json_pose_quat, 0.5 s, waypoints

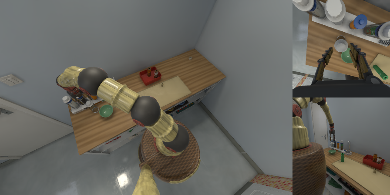R 652 419 223, 1 0 -100, 35 -94 1, 62. Base. Camera 37 167 1054, 41 -23 -88, -48 -88 1
{"arm": {"position": [0.652, 0.419, 0.223], "rotation": [0.002, 0.984, 0.180, 0.007], "gripper": 0.062}, "base": [0.000, 0.000, 0.000]}

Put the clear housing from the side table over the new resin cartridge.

{"arm": {"position": [0.649, 0.417, 0.185], "rotation": [0.003, 0.984, 0.179, 0.002]}}
